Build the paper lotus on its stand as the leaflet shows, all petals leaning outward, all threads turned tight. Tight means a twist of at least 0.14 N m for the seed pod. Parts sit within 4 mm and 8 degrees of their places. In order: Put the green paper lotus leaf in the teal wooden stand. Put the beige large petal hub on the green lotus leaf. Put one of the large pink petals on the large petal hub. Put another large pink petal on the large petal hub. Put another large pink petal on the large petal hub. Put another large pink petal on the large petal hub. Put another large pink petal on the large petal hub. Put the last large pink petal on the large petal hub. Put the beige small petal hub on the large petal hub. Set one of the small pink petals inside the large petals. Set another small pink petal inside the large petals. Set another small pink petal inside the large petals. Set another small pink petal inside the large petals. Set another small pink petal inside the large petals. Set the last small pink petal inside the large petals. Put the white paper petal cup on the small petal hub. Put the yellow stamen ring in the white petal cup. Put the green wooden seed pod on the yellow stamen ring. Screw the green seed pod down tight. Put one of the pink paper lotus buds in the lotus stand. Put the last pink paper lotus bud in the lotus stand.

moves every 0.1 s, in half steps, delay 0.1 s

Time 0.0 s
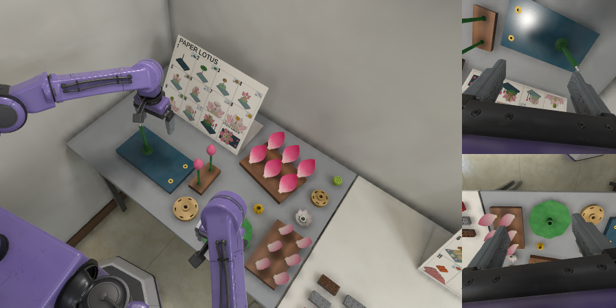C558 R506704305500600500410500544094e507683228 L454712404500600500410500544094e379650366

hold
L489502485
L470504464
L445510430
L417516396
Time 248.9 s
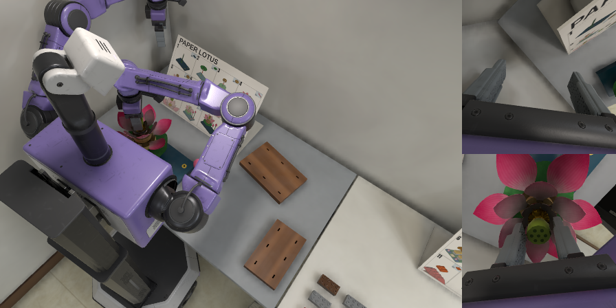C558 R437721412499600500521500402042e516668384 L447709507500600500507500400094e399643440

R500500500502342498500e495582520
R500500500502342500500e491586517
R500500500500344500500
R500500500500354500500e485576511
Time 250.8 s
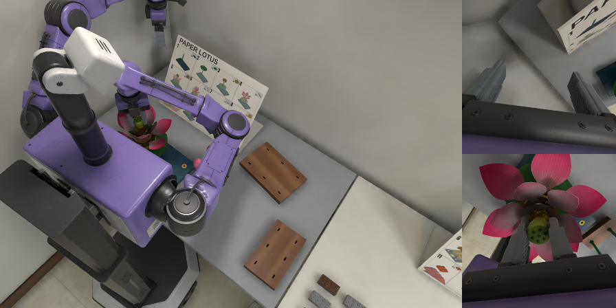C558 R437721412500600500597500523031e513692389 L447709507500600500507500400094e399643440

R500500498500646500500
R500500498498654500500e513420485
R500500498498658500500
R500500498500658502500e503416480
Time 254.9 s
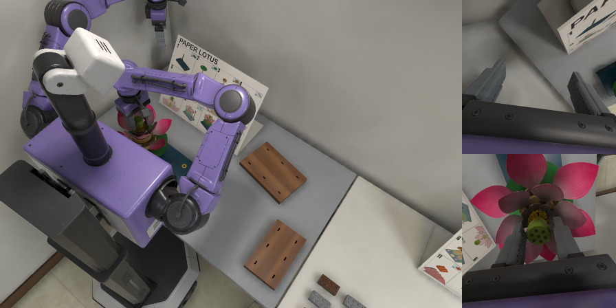C558 R437721412500600500441500419042e513655379 L447709507500600500507500400094e399643440

R500500500500344500500
R500500500500344500500e510586527
R500500500502344500500e504586524
R500500500502342500500
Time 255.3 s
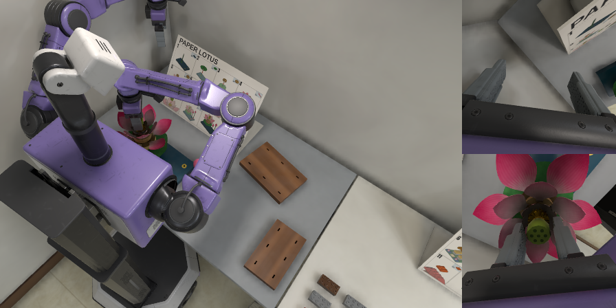C558 R437721412500600499521499402042e516668384 L447709507500600500507500400094e399643440

R500500500502342500500e495584520
R500500500502342498500e491586517
R500500500500344498500
R500500500500354498500e481578513
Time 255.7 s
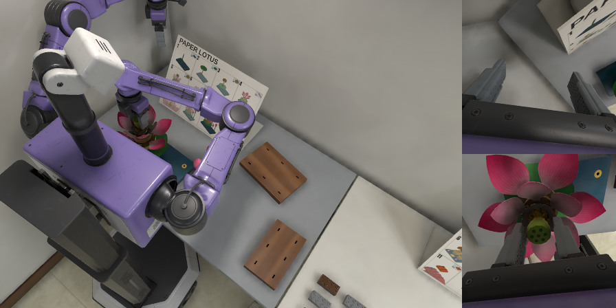C558 R437721412500600500587500451042e516681387 L447709507500600500507500400094e399643440

R500500500500372498500
R500502500500404500494
R500502500500442500500
R500500498500472500494
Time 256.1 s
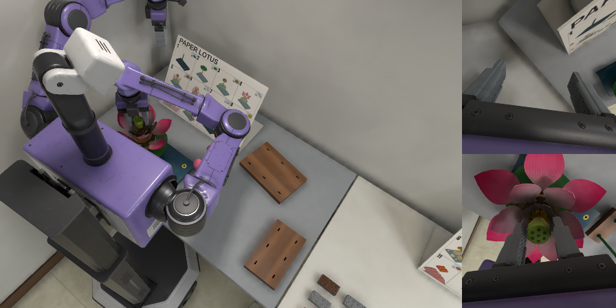C558 R437721412500600500598500521036e513692389 L447709507500600500507500400094e399643440

hold
R500500500500498500494
hold
hold
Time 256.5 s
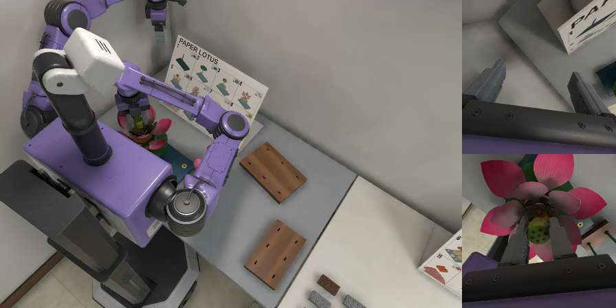C558 R437722412500600500595500532032e513694389 L447709507500600500507500400094e399644440

hold
R500500500500528500500
R500500500500558500500
R500500500500598500500e512454495
R500500500500626500500
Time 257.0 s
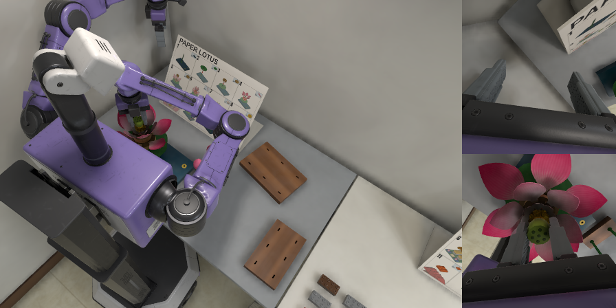C558 R437722412500600500597500522032e513692389 L447709507500600500507500400094e399643440

R500500500500646500500e515430489
R500500500500654500500
R500500500500656500500e509418483
R500500500500658500500
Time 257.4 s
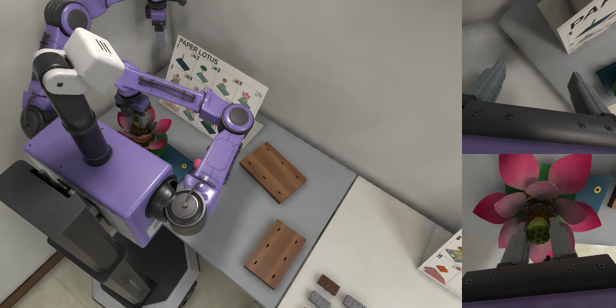C558 R437722412500600500589500454032e515682387 L447709507500600500507500400094e399643440

R500500500500658500500e500416478
R502500500500658500500
R502500500500658500500e492418473
R502500498500658500500
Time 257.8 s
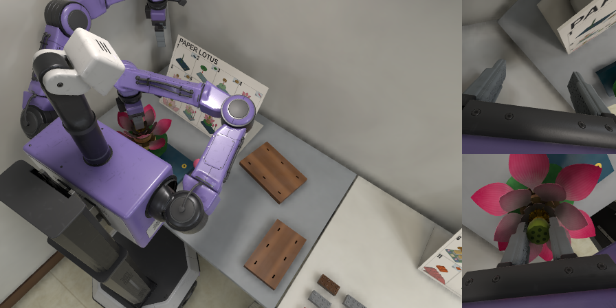C558 R437722412500600500525500403032e516669384 L447709507500600500507500400094e399644440

R502500498498658500500e482420469
R502500498500658500500
R502500498500658502500e470422466
R502500498500656500500
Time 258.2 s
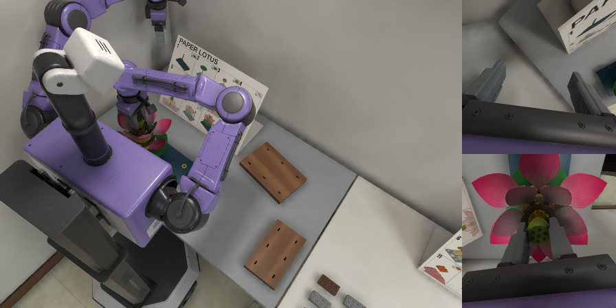C558 R437722413500600500445500417032e513656379 L447709507500600500507500400094e399644440

R500500498500656500500e461426461
R500500498498656500500
R500500498498658500500e449430454
R500500498500656500500
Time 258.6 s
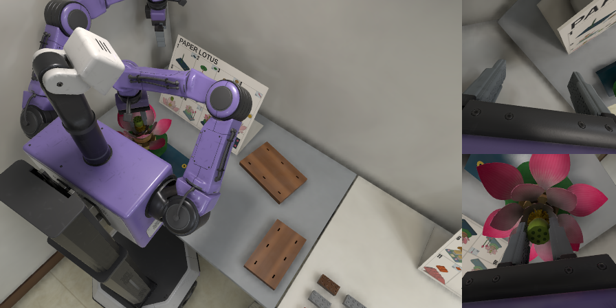C558 R437722413500600500401500485032e508644373 L447709507500600500507500400094e399643440

R500500498500640500500e447442456
R500500498500616500500
R500500498500576500500
R500500498500542500500
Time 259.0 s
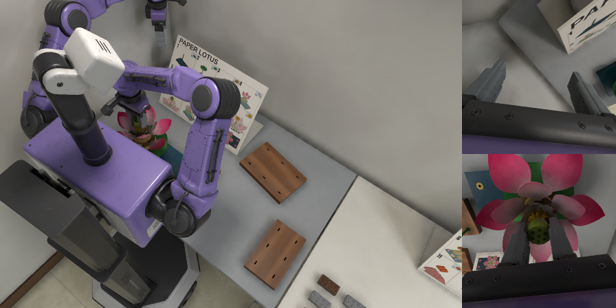C558 R437722413500600500419500559032e499635366 L447709507500600500507500400094e399643440

hold
hold
hold
hold
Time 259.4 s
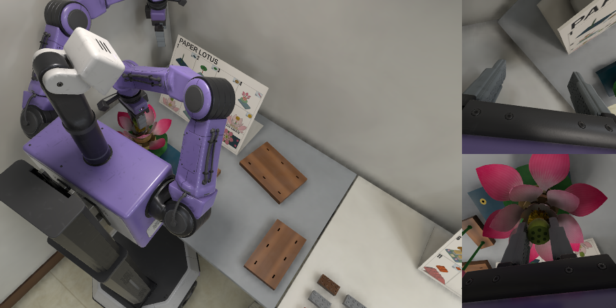C558 R437722413500600500431500572032e497633365 L447709507500600500507500400094e399643440

R500500498500500500510
hold
hold
hold
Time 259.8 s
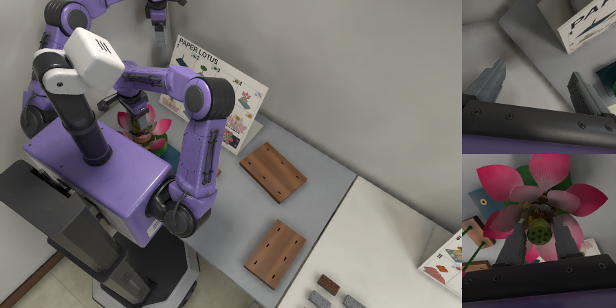C558 R437722412500600500431500572042e497632364 L447709507500600500507500400094e399643440

R500498500500484500500
R500498500500458500500e521518516
R500500500500422500500
R500500500500388500500e549548540
R500500500500362500500
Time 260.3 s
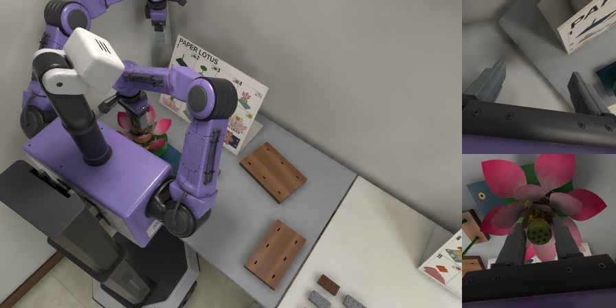C558 R437722412500600500420500560042e499634366 L447709507500600500507500400094e399643440

R500500500500350500500e557568548
R500500502502344498500
R500500500500344498500e547578545
R500500500500344500500
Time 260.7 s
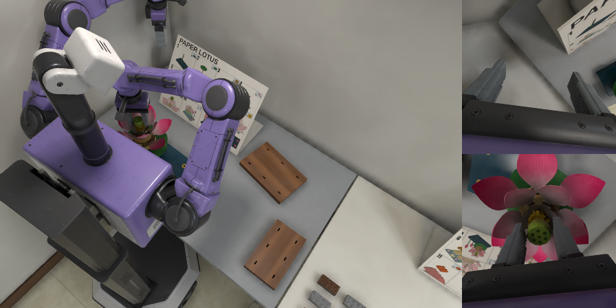C558 R437722412500600500401500489042e507644373 L447709507500600500507500400094e399643440

R500500500500344500500e537584541
R500500500500344500500
R500500500500342500500e526586534
R500500500502342498500
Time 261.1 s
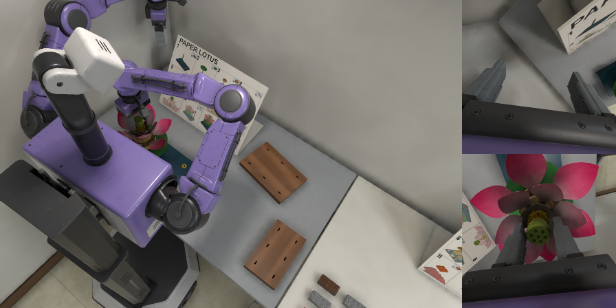C558 R437722412500600500441499419042e513656379 L447709507500600500507500400094e399643440

R500500502502342498500e516588529
R500500500502344498500
R500500500500344500500e502588526
R500500500500344500500
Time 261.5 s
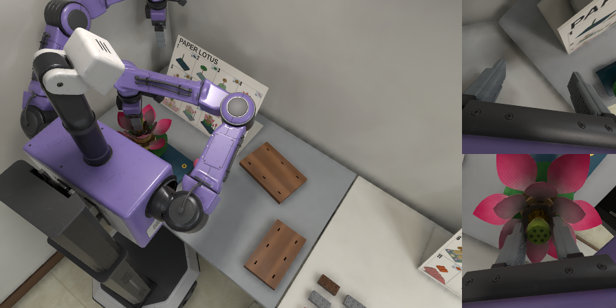C558 R437722412500600500522500402042e516669384 L447709507500600500507500400094e399643440

R500500500500342500500e497590520
R500500500500342498500
R500500500500342498500e487586515
R500500500502354498500
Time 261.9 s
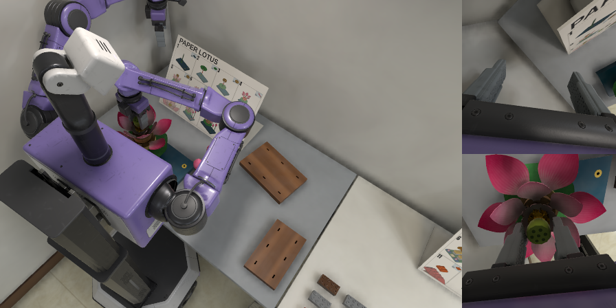C558 R437722412500600500587500451042e516682387 L447709507500600500507500400094e399643440

R500500500500372500500
R500500500500404500494
R500500500500442500500
R500500500500472500494
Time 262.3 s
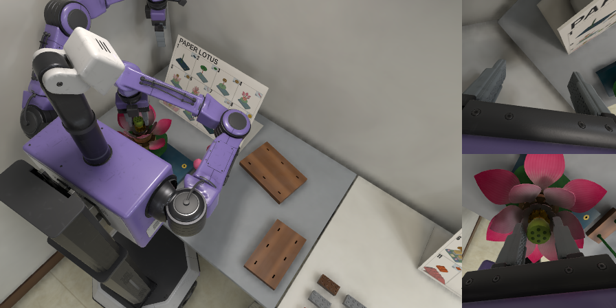C558 R437722412500600500598500521035e513692388 L447709507500600500507500400094e399643440

hold
R500500500500498500494
hold
hold
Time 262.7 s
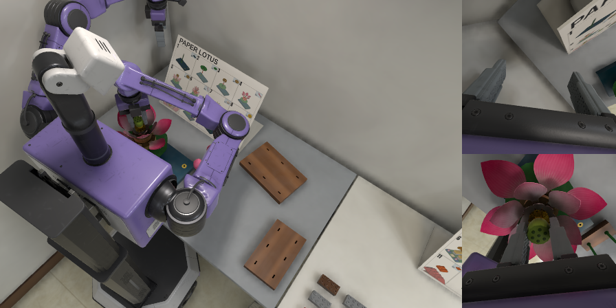C558 R437722412500600500595500533032e513693389 L447709507500600500507500400094e399643440

hold
R500500500500528500500e500496500
R500500500500558500500
R500500500500600500500
R500502500500628500500e517436491
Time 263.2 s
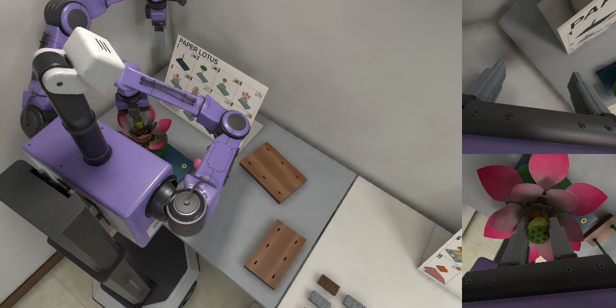C558 R437722412500600500599500517032e513692389 L447709507500600500507500400094e399643440

R500502500500646500500
R500502500500654500500e515422485
R500502500500656500500
R500500500500656500500e503420482
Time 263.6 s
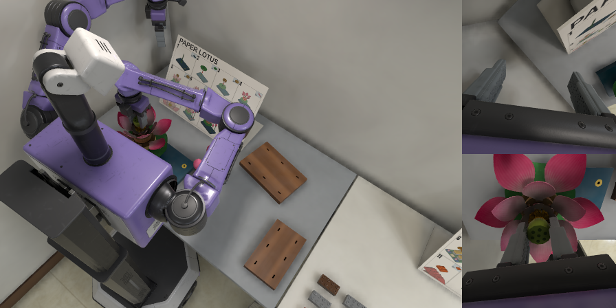C558 R437722412500600500583500445032e516682387 L447709507500600500507500400094e399644440

R500500500498658500500
R500500500498658500500e494418477
R502500498498658500500
R502500498500658500500e486418471
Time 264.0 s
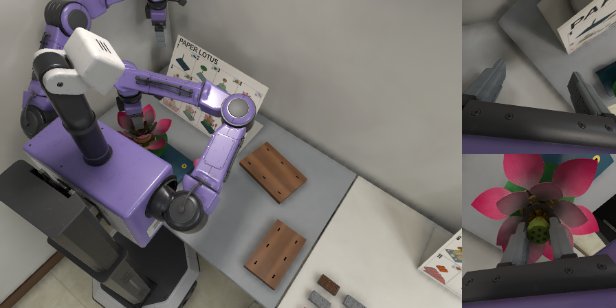C558 R437722412500600500515500401032e516669384 L447709507500600500507500400094e399643440

R502500498500658500500
R502500498500658500500e476420466
R502500498500656500500
R500500498498656500500e464422463
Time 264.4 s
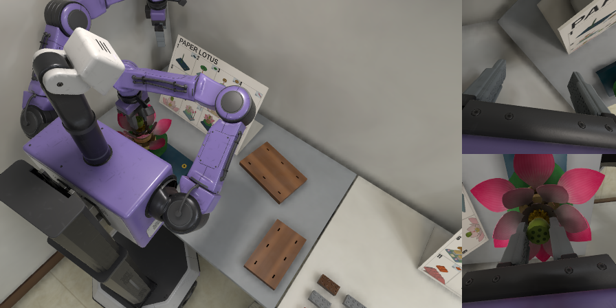C558 R437722413500600500436500423032e513656379 L447709507500600500507500400094e399644440

R500500498498656500500
R500500498498658500500e453426459
R500502498500658500500
R500502498500654500500e447436454
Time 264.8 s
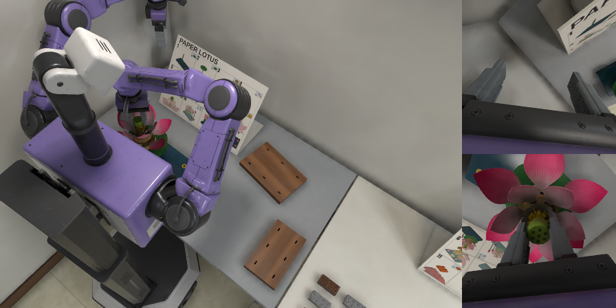C558 R437722413500600500400500496032e507644373 L447709507500600500507500400094e399643440

R500500498500638500500
R500500498500616500500
R500500498500578500500e468472476
hold
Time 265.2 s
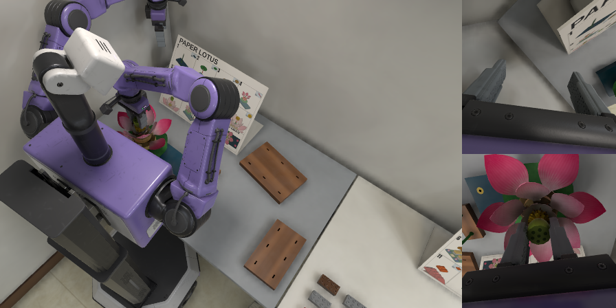C558 R437722413500600500423500563032e499635366 L447709507500600500507500400094e399644440

hold
hold
hold
hold
R500500498500500500510
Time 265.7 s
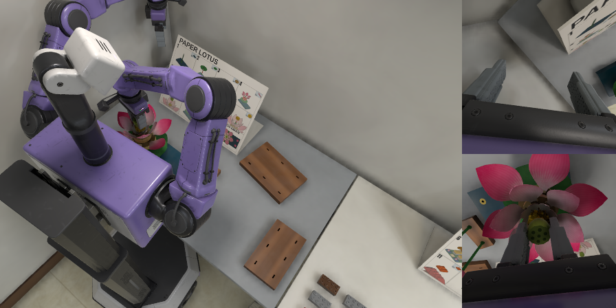C558 R437722413500600500431500572032e497633365 L447709507500600500507500400094e399643440

hold
hold
hold
R500500500500486500500
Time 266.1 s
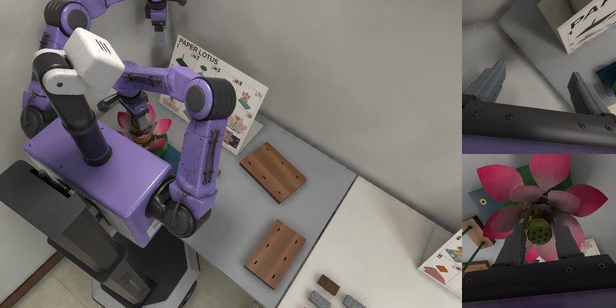C558 R437722412500600500431500572042e497633365 L447709507500600500507500400094e399643440

R500500500500458500500
R500500500500422500500e534530526
R500500500500386498500
R500500500500364500500e555560546
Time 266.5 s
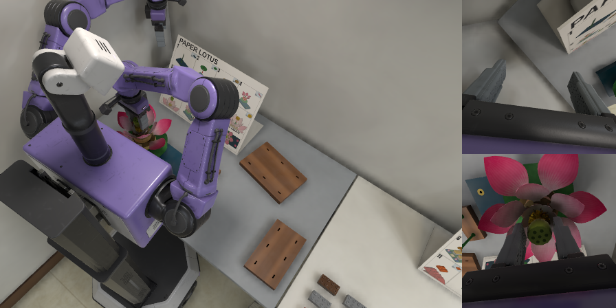C558 R437722412500600500416500554042e499634366 L447709507500600500507500400094e399643440

R500500500500350500500
R500500500500346500500e555576546
R500500500500344498500
R500500500500344498500e541582543
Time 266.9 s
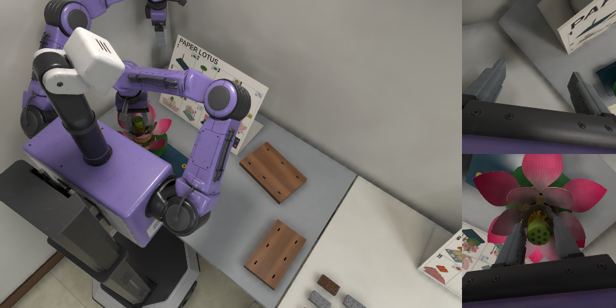C558 R437722412500600500402500479042e507644373 L447709507500600500507500400094e399643440

R500500502502344500500
R500500500500342500500e531586538
R500500500500342500500
R500500500500342498500e518584531
